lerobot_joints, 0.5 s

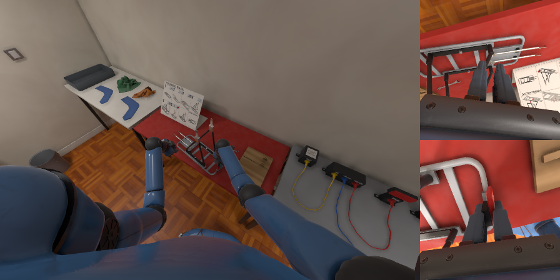R joints -26 33 49 0 -82 -121, 562 20 57, 0 0 -100, -54 -84 0, 16. L joints 19 8 100 17 -83 -65, 566 317 162, 48 -14 -86, 67 69 26, 15. Torso joints 741. Base. Camera 105 13 901, 61 10 -78, 17 -99 0
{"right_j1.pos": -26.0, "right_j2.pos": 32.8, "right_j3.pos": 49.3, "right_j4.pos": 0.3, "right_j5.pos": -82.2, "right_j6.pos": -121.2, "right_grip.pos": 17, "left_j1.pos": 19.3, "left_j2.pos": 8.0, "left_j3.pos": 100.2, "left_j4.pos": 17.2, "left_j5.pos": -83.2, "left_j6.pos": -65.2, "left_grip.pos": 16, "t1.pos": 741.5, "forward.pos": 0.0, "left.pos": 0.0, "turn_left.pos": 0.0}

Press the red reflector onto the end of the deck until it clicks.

{"right_j1.pos": -26.0, "right_j2.pos": 34.4, "right_j3.pos": 42.7, "right_j4.pos": 0.2, "right_j5.pos": -77.1, "right_j6.pos": -121.1, "right_grip.pos": 0, "left_j1.pos": 19.4, "left_j2.pos": 8.0, "left_j3.pos": 100.2, "left_j4.pos": 17.2, "left_j5.pos": -83.2, "left_j6.pos": -65.2, "left_grip.pos": 16, "t1.pos": 741.4, "forward.pos": 0.0, "left.pos": 0.0, "turn_left.pos": 0.0}
